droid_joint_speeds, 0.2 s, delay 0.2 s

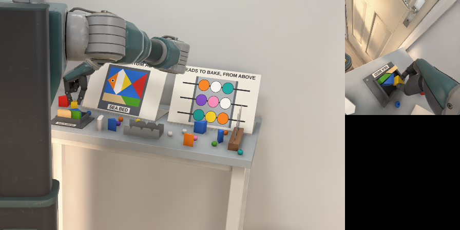R joints 69 38 -78 79 107 -63 -60, 567 -61 68, 0 3 -100, -1 100 3, 2, tips 15 34 125, 16 57 126, 7 45 63, -10 42 56, -22 42 51. Torso joints 727. Base. Camera -1081 -189 606, 94 -12 -33, -11 -99 6

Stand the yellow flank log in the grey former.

[-0.07, -0.01, 0.00, -0.03, -0.02, 0.04, -0.05, 1.00, 0.000, 0.000, 0.000, 0.000, 0.000, 0.000, 0.000, 0.000, 0.000, 0.000, 0.000, 0.000, 0.000, 0.000, 0.000, 0.000, 0.000, 0.000, 0.00]
